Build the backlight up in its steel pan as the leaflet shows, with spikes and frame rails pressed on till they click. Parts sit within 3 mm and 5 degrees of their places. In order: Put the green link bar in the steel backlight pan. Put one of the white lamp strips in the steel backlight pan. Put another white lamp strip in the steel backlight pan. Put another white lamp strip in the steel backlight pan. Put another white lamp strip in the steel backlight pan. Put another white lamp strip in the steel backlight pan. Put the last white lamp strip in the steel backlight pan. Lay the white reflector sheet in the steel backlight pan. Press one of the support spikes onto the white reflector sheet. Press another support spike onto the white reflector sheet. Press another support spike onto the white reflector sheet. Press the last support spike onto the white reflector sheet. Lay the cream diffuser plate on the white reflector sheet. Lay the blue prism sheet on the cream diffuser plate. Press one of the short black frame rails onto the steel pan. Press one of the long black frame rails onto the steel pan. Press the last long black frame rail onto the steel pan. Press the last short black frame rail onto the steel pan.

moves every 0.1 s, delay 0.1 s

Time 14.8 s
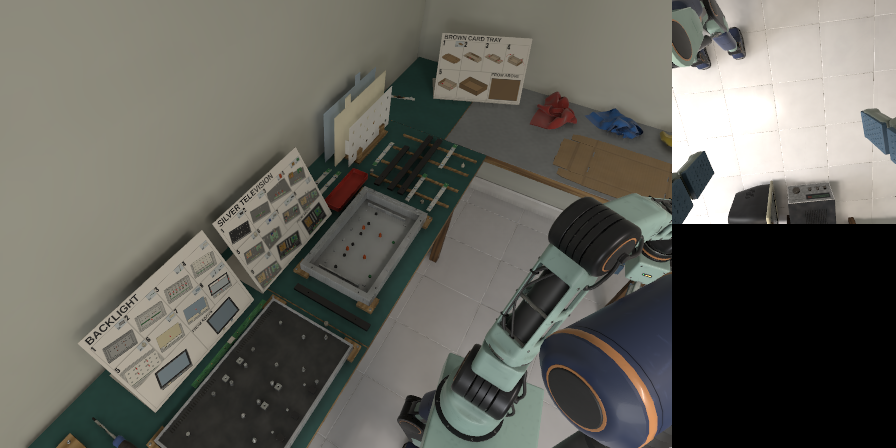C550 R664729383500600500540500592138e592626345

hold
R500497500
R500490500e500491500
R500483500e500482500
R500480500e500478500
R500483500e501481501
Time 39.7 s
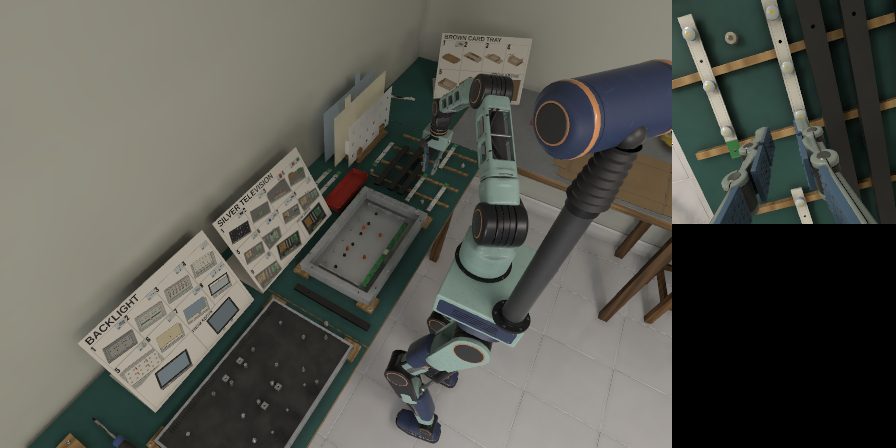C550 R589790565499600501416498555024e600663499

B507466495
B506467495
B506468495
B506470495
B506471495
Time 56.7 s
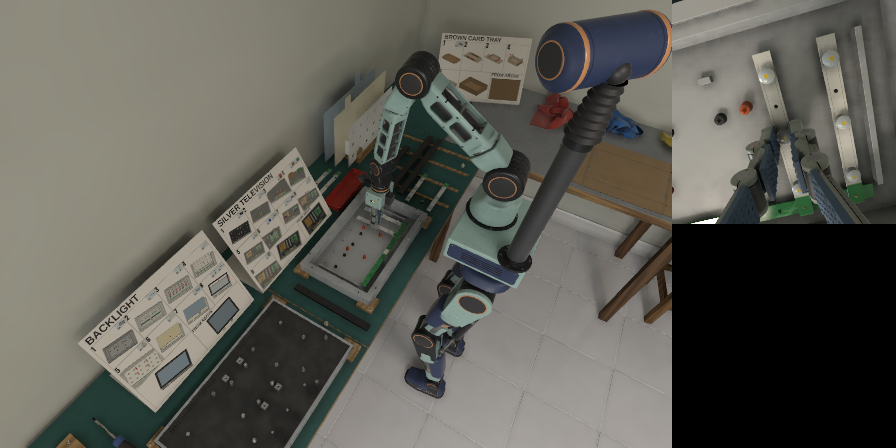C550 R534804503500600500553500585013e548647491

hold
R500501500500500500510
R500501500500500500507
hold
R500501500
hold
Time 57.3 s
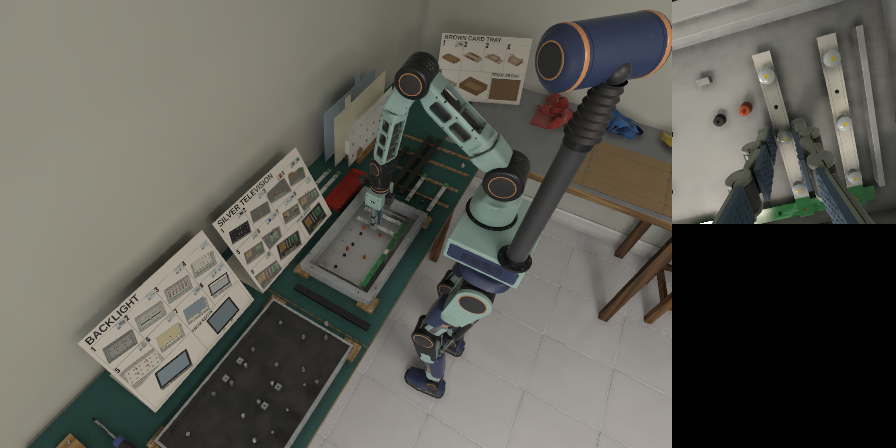C550 R534804503500600500553500585020e547648491

hold
R500485500
R502470502500498500500
R509463510500491500500
R517464520499482500500
R526476532500473500500
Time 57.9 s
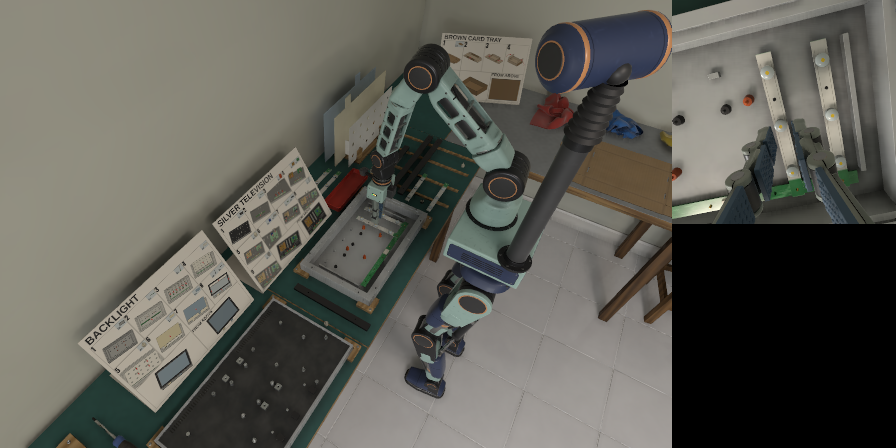C550 R535794504499600500547500588020e554639488

R533490540500466499500
R536498542500464498500
R536499543501463498500
R536500541501463498500
R535500541501463498500
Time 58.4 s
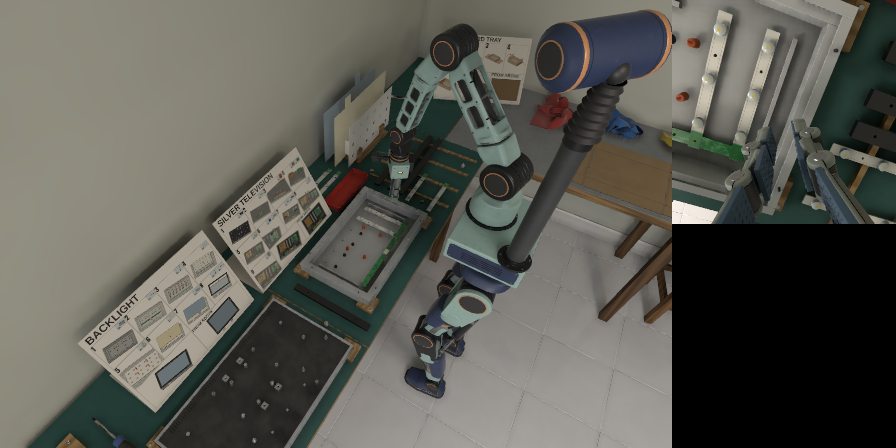C550 R552787525500600500488500599020e571634502

R535500542501464499500
R537502541500464499500
R537506540499464500500
R534511538498467501500
R521520524499479501500
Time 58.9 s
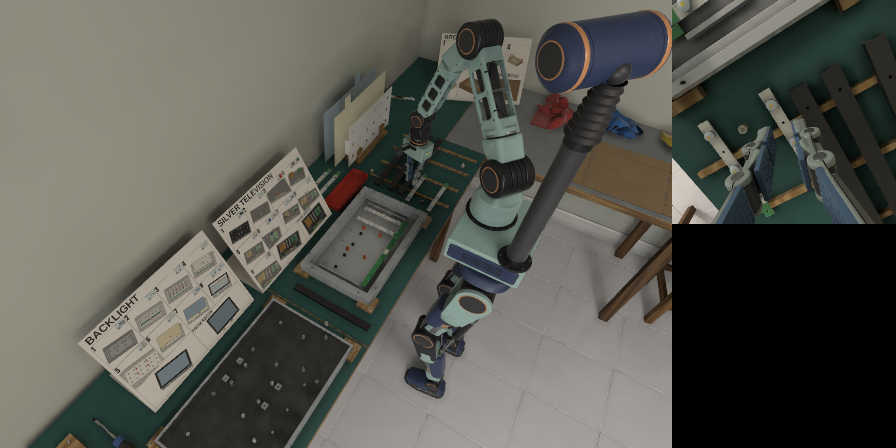C550 R571788548501600501427500569020e592637519

R508525509500491501500
R500517500
R500506499
hold
R500500499500500500500
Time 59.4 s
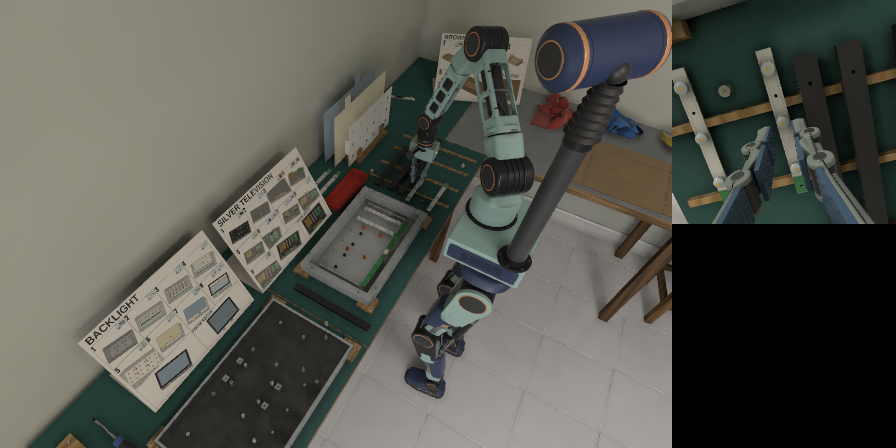C550 R576796554499600500415499553020e598645528

hold
R499501500
R498508499
R498515498
R499517499
R499514500
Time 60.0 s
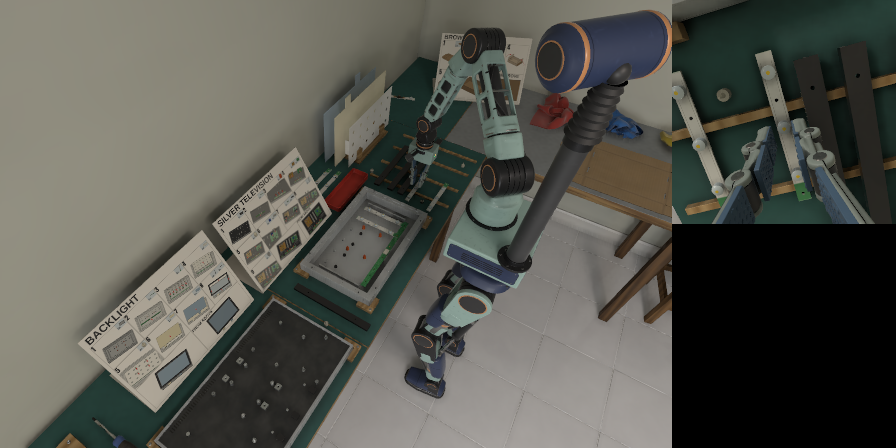C550 R576800553499600500415499553020e596648529

R499510501
R500507500
R500504500
hold
hold
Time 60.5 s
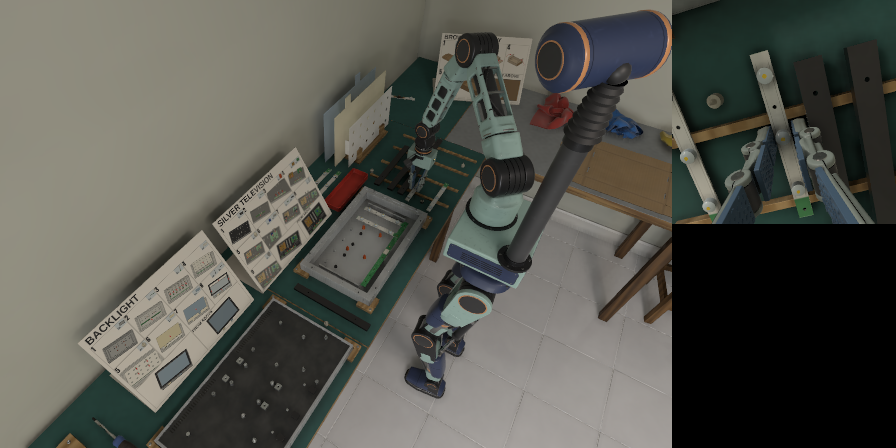C550 R576805554499600500415499553020e594652532

R500500500500499500480
hold
hold
hold
hold
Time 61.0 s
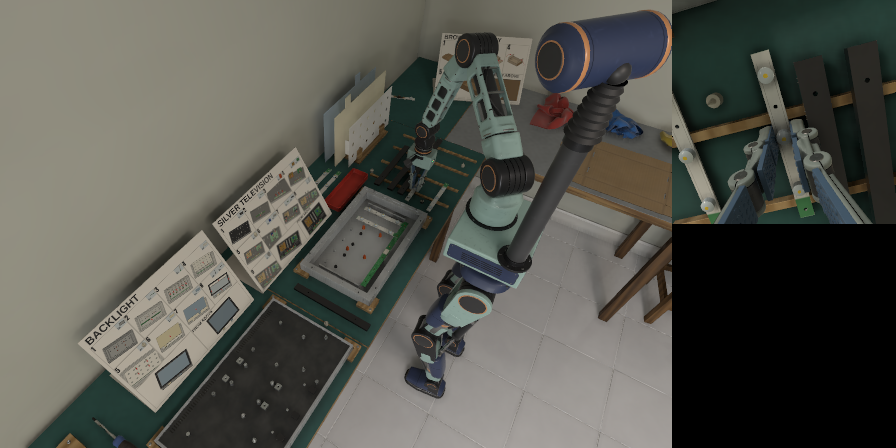C550 R576805554499600500415499553016e594652532

hold
hold
hold
R500486499
R500470499500501499500e506476484
R497455496500504499500e506465473
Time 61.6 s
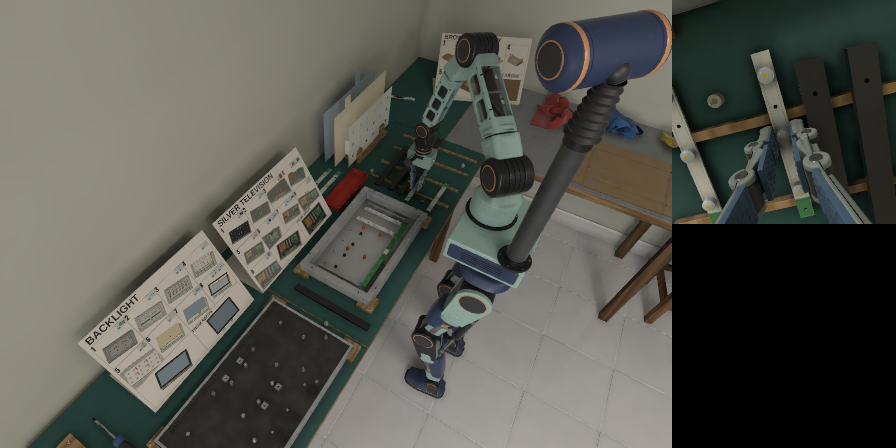C550 R576803553499600500415499553015e595650531

R491450489500508500500
R478464474501519499500
R466482459501530499500
R459494452501534499500
R458498450500535500500
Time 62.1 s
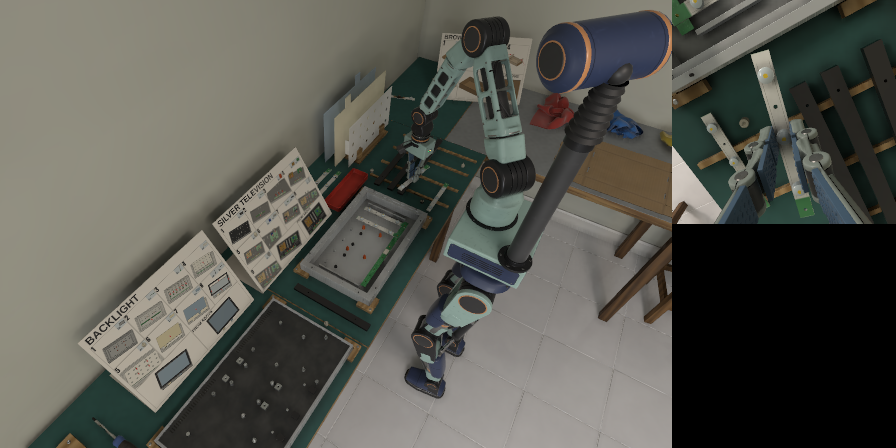C550 R567784543501600502433499574015e589633513

R460499449499536501500
R460500450499536501500
R460501450499536501500
R459501450499536501500
R460502450499536502500
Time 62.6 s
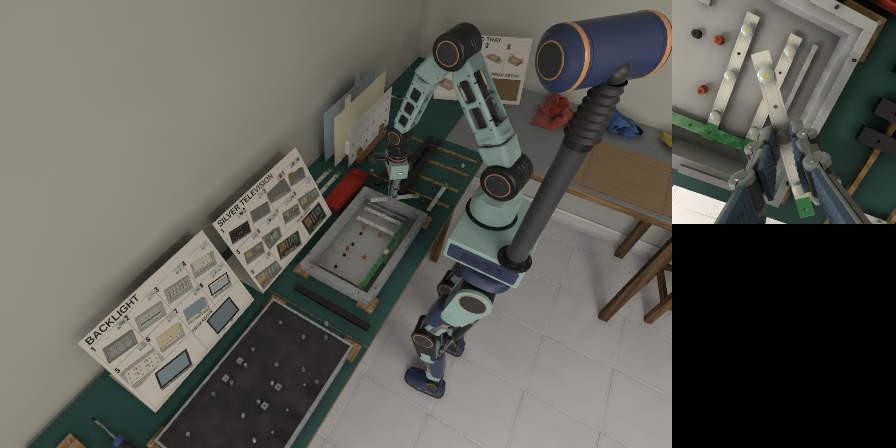C550 R546783515501600501493499600015e568631493

R462506451499535501500
R467519458499530501500
R474531469500522500500
R486535483500512500500
R496531495500504501500
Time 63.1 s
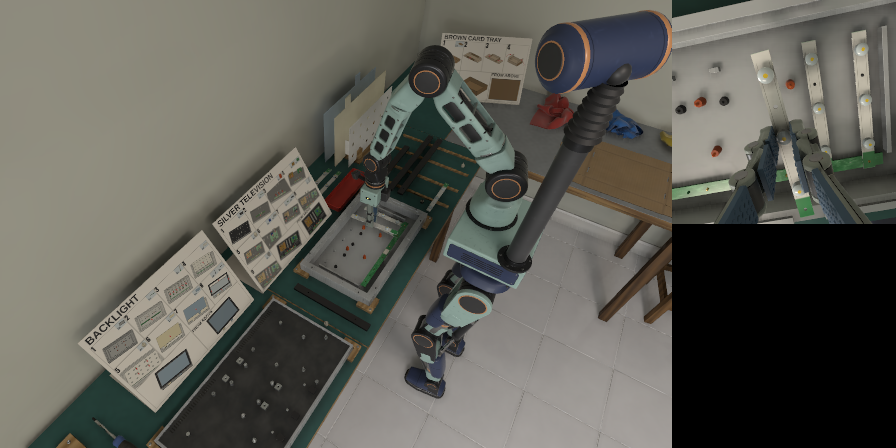C550 R527791492501600500550499587015e551638476

R501520501
R501510501
hold
hold
hold
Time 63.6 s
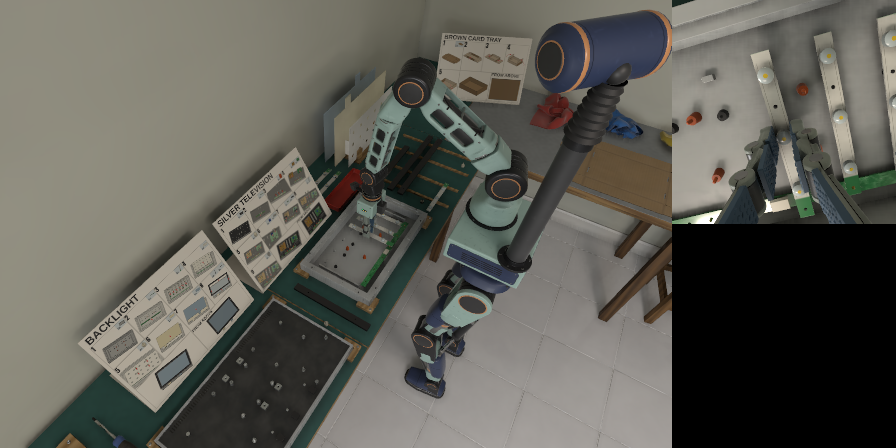C550 R526801490500600500553500585015e545645479

R500503500
R500507500
R500507500
R500505500
R500505500
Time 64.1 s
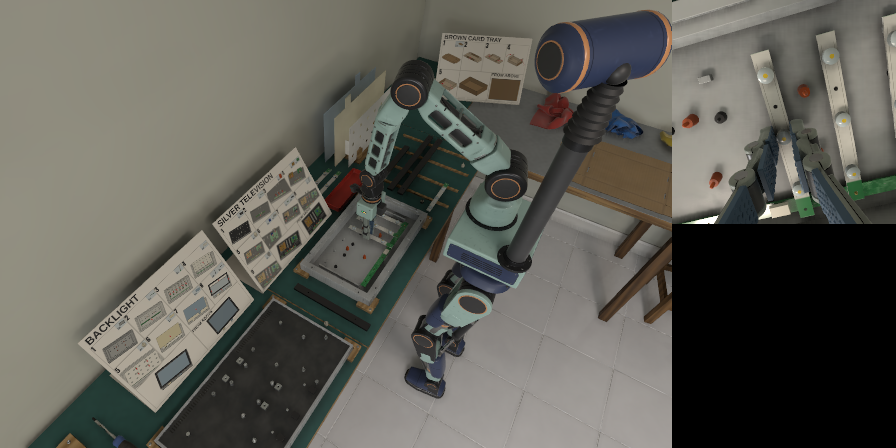C550 R526803490500600500553500585015e543647480

R500505501
hold
R500501500
hold
hold
R500501500499500500510
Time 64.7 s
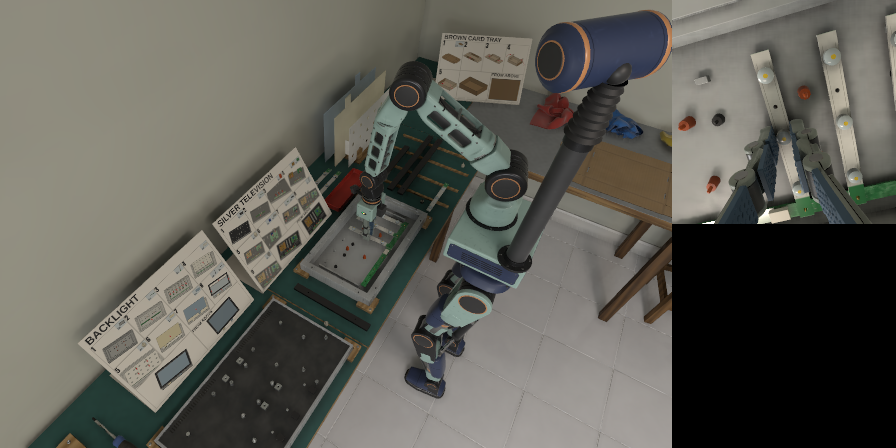C550 R526804490500600500553500585015e543648481

R500501500499500500505
R500501500500500500500
hold
hold
hold
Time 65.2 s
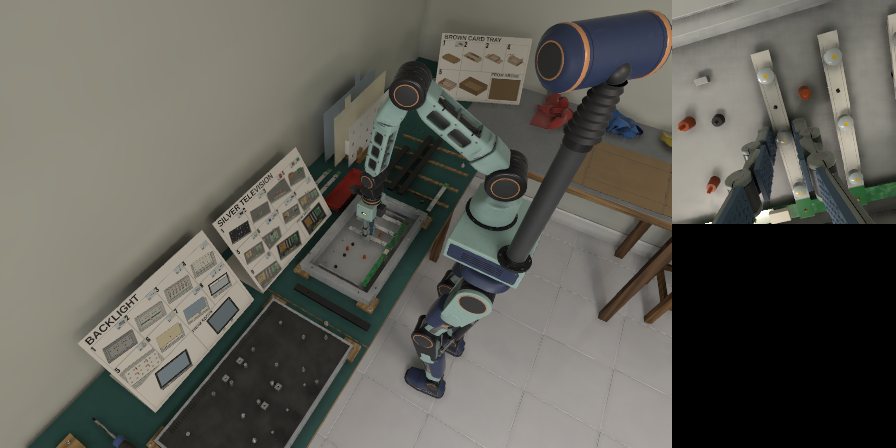C550 R526805490500600499553500585020e543649481

R500485500
R501469501500499500504
R505456504500496501500
R513453509499491501500
R529465522499482501500
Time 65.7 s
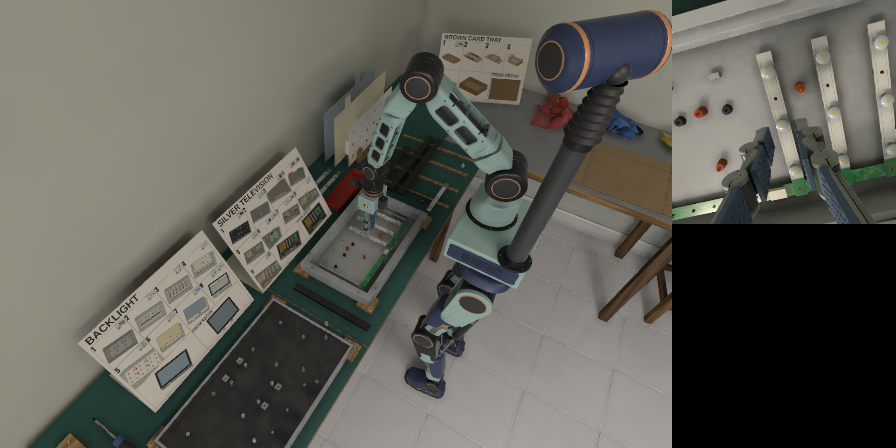C550 R527793491499600500551501586024e550639478

R545483533499472500500
R553494539499467500500
R554498539500466500500
R554500538500466499500
R553500537501466498500
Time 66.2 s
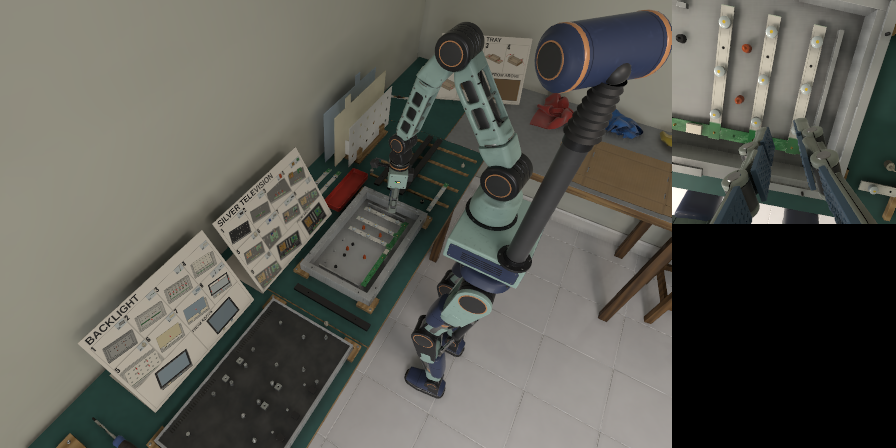C550 R550783508498600498503502600024e572629494

R554501538502466498500e532499524
R554501537502467498500e534500522
R554501536501467499500e539502521
R554503536501467499500e543505521
R551512534501468500500e543512527
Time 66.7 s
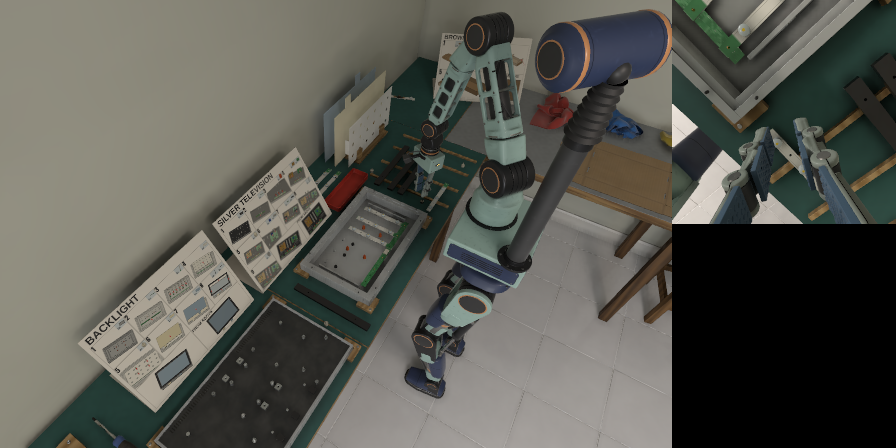C550 R578783528500600499443501582024e593629509

R543522529500473501500e537520530
R526528517500484500500e515523528
R508528505e492522522
R500518500e485513513
Re490504503
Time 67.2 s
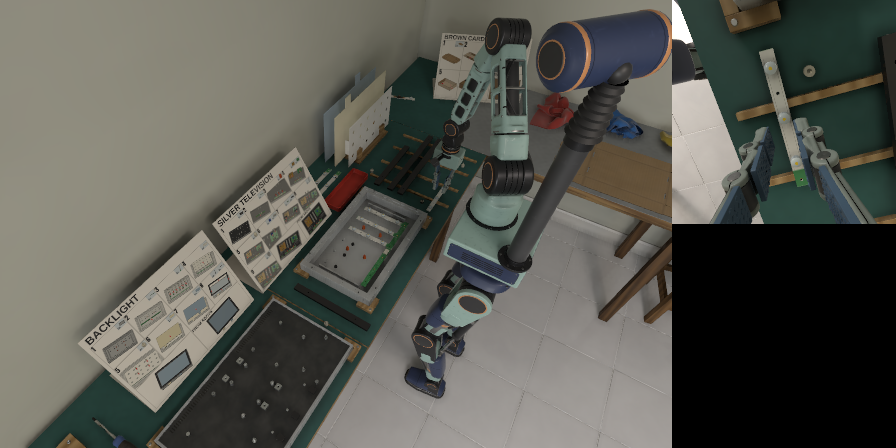C550 R596794540499600499416500554024e608639523

hold
hold
R498508499
R498516498
R498517499
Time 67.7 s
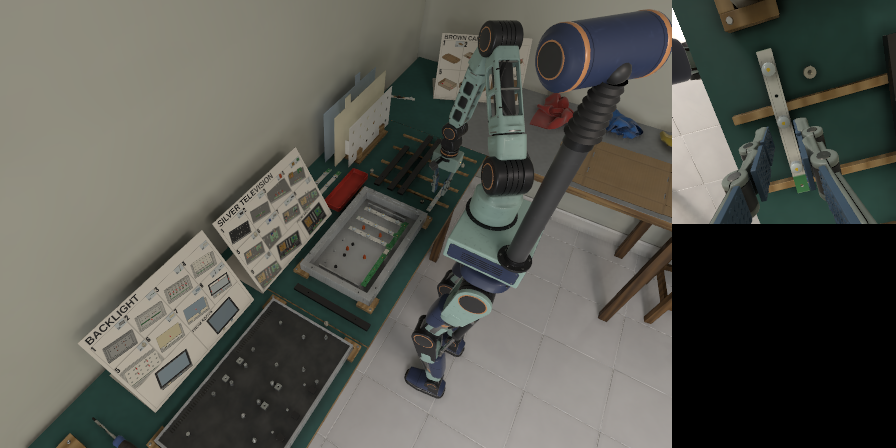C550 R596797540500600500416500554024e605641525

R499514500
R500510499
R500507499
R500504500
R500502501
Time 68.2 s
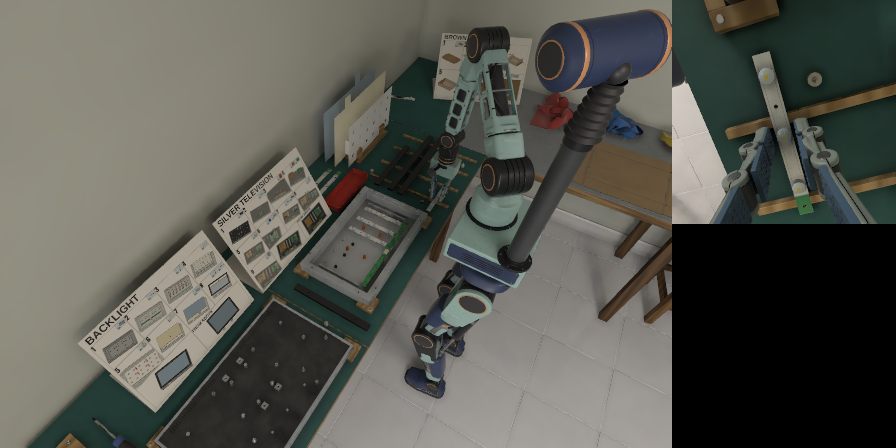C550 R595804540500600500416500554024e600647529

hold
hold
R500500500499500500476
hold
hold
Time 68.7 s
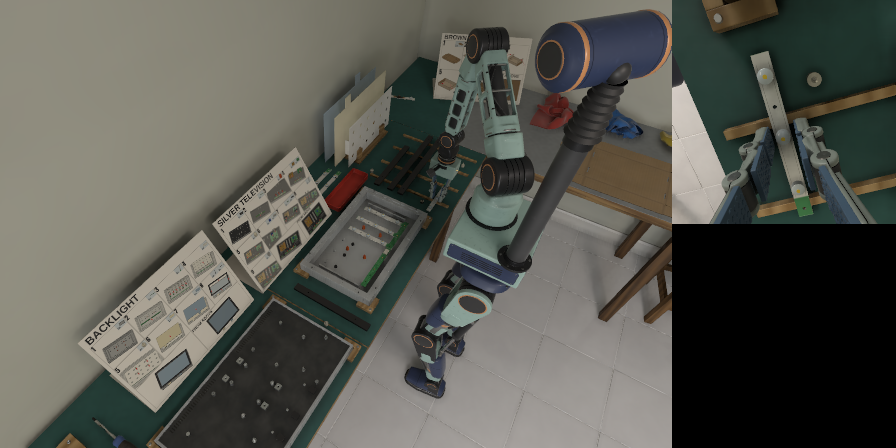C550 R595804540500600499416500555023e600647530

hold
hold
hold
hold
hold
R500486500
